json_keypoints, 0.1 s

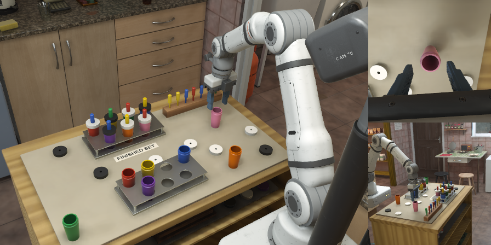R 608 -120 1012, 1 1 -100, 5 -100 0, 57. Base. Camera -305 631 1815, 66 -44 -61, -53 -85 5
{"arm": {"points": [607.5, -120.6, 1132.3, 606.3, -81.7, 1012.5, 610.0, -158.1, 1012.1]}, "base": [0.0, 0.0, 0.000]}

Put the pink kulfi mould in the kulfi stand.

{"arm": {"points": [607.8, -122.3, 1130.1, 607.0, -83.9, 1010.1, 610.7, -160.3, 1010.0]}}
